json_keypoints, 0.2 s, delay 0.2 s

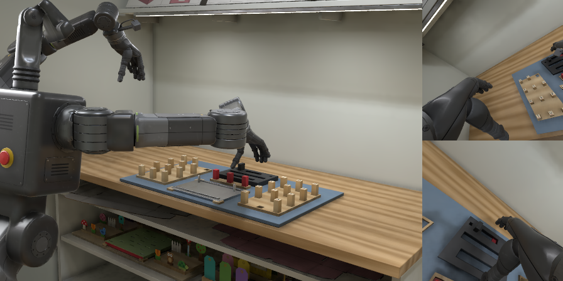R 666 -349 63, 0 0 -100, 98 -21 0, 96, tips 15 -28 113, 21 119 116, 4 120 117, -12 120 113, -28 116 94. L 514 17 345, 0 0 -100, -100 0 0, 96, tips 15 12 123, 21 -106 124, 4 -106 125, -13 -107 122, -28 -104 102. Base. Camera -835 -1013 466, 87 46 -19, 48 -88 2
{"right": {"points": [666.7, -348.8, 183.1, 609.5, -336.6, 63.3, 722.9, -361.1, 62.9], "thumb": [15.4, -27.8, 113.4], "index": [21.2, 119.0, 116.3], "middle": [4.1, 119.7, 117.3], "ring": [-12.2, 119.9, 113.0], "little": [-27.8, 115.7, 93.6]}, "left": {"points": [514.8, 17.2, 464.9, 456.4, 17.3, 345.0, 572.4, 17.4, 344.7], "thumb": [15.1, 12.0, 123.1], "index": [21.1, -105.7, 124.2], "middle": [4.0, -106.2, 125.3], "ring": [-12.5, -106.9, 121.5], "little": [-28.1, -104.4, 102.2]}, "base": [0.0, 0.0, 0.000]}

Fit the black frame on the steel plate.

{"right": {"points": [666.7, -347.9, 155.6, 610.1, -336.0, 35.6, 723.4, -360.8, 35.6], "thumb": [14.7, -27.7, 114.8], "index": [21.3, 118.8, 116.5], "middle": [4.1, 119.5, 117.5], "ring": [-12.2, 119.6, 113.2], "little": [-27.9, 116.4, 93.0]}, "left": {"points": [514.3, 17.1, 465.1, 456.1, 17.3, 345.2, 572.1, 17.3, 345.0]}}
